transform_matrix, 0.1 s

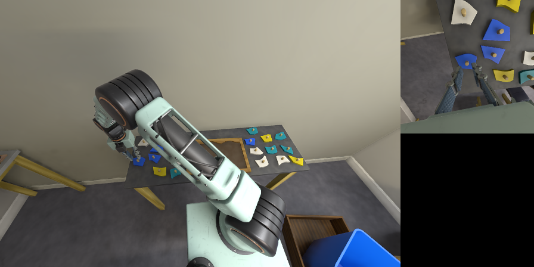R 400 453 74, -1 -1 -100, 12 -99 1, 28. Base. Camera -4 128 741, 62 -6 -78, -10 -99 0
matrix: 0.993 0.115 -0.006 0.400 0.115 -0.993 -0.007 0.453 -0.007 0.006 -1.000 0.074; gripper: 0.028
base: 0.000 0.000 0.000

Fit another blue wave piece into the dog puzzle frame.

matrix: 0.993 0.116 -0.002 0.400 0.116 -0.993 0.000 0.454 -0.002 -0.001 -1.000 0.071
